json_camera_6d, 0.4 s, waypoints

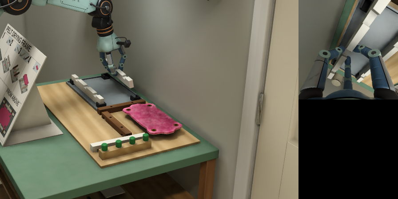R -128 -112 1875, 20 85 48, -88 37 -30, 25, tips 0 -18 149, 19 10 147, -20 10 147. Base. Camera 732, 3 -92 -39
{"arm": {"position": [-0.128, -0.112, 1.875], "rotation": [0.438, 0.363, -0.823, -0.878, 0.371, -0.303], "gripper": 0.025, "thumb": [0.000, -0.018, 0.149], "index": [0.019, 0.010, 0.147], "middle": [-0.020, 0.010, 0.147]}, "base": [0.000, 0.000, 0.000]}

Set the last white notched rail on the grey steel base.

{"arm": {"position": [-0.121, -0.088, 1.898], "rotation": [0.491, 0.355, -0.796, -0.850, 0.397, -0.347], "gripper": 0.010, "thumb": [0.000, -0.011, 0.146], "index": [0.018, 0.005, 0.146], "middle": [-0.019, 0.005, 0.146]}, "base": [0.000, 0.000, 0.000]}
